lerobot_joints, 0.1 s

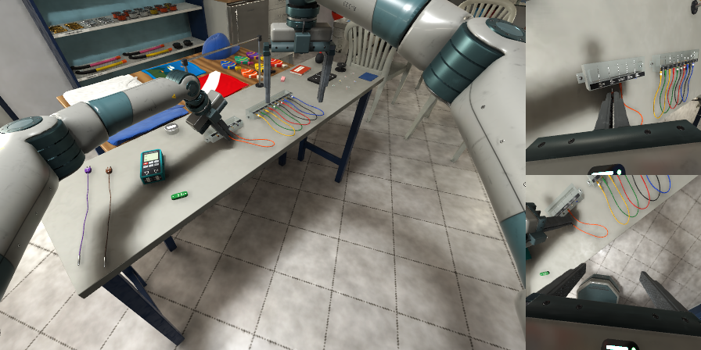R joints 100 15 -81 62 -87 105 -132, 732 -100 230, 0 0 -100, 0 -100 0, 128. L joints 82 23 -85 62 -94 59 -97, 849 103 25, 34 -35 -87, 62 -62 49, 4. Torso joints 610. Camera 138 -2 537, 70 -2 -71, -3 -100 0
{"right_j1.pos": 100.0, "right_j2.pos": 15.1, "right_j3.pos": -80.6, "right_j4.pos": 61.9, "right_j5.pos": -87.2, "right_j6.pos": 105.0, "right_j7.pos": -132.0, "right_grip.pos": 100, "left_j1.pos": 81.8, "left_j2.pos": 23.2, "left_j3.pos": -84.7, "left_j4.pos": 62.2, "left_j5.pos": -94.1, "left_j6.pos": 59.2, "left_j7.pos": -97.1, "left_grip.pos": 3, "t1.pos": 610.2}

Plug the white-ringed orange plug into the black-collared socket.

{"right_j1.pos": 100.0, "right_j2.pos": 15.1, "right_j3.pos": -80.6, "right_j4.pos": 61.9, "right_j5.pos": -87.2, "right_j6.pos": 105.0, "right_j7.pos": -132.0, "right_grip.pos": 100, "left_j1.pos": 81.7, "left_j2.pos": 23.0, "left_j3.pos": -84.4, "left_j4.pos": 60.9, "left_j5.pos": -93.6, "left_j6.pos": 59.3, "left_j7.pos": -98.6, "left_grip.pos": 0, "t1.pos": 610.2}
